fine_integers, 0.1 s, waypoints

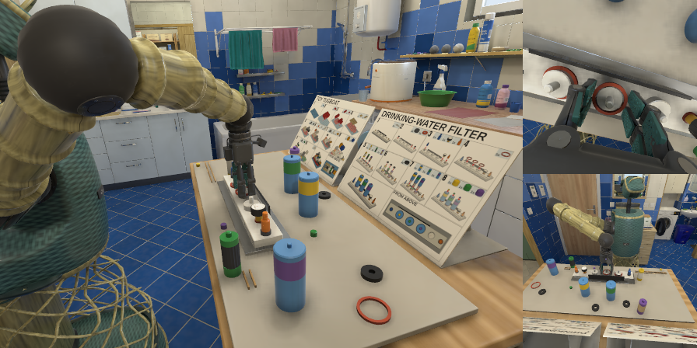R 635 -149 74, 0 0 -100, 2 -100 0, 54. Base. Camera 495 -935 431, 22 90 -37, 96 -26 -5
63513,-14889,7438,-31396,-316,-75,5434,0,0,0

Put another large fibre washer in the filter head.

63482,-14938,6748,-31373,-315,-51,5169,-5,1,-4
